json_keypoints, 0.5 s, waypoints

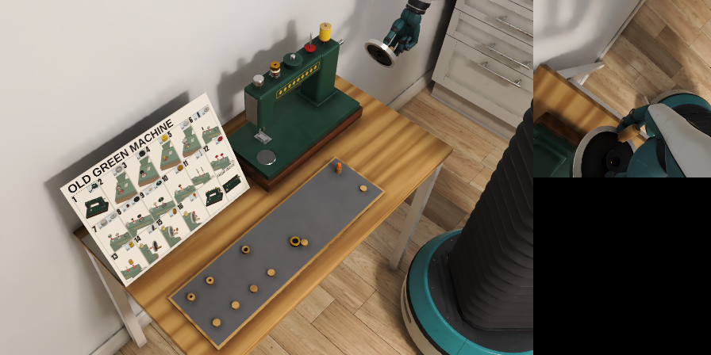R 422 -466 149, 63 64 -44, -31 -31 -90, 54, tips 14 14 124, 24 83 125, 6 83 125, -10 43 56, -22 42 51. Base. Camera 796 826 1222, -1 -61 -80, -100 1 0
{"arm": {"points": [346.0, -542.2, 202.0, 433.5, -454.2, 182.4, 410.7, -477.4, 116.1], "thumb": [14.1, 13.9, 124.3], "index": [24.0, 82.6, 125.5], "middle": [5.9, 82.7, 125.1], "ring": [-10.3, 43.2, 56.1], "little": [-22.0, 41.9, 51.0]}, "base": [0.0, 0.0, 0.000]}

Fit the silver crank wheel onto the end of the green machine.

{"arm": {"points": [358.3, -537.4, 201.8, 445.7, -451.0, 189.7, 431.8, -464.8, 134.1], "thumb": [17.3, 41.9, 118.3], "index": [20.9, 63.7, 122.6], "middle": [7.0, 68.3, 122.0], "ring": [-10.4, 43.5, 55.9], "little": [-21.3, 41.1, 51.6]}, "base": [-0.1, -0.1, 0.000]}
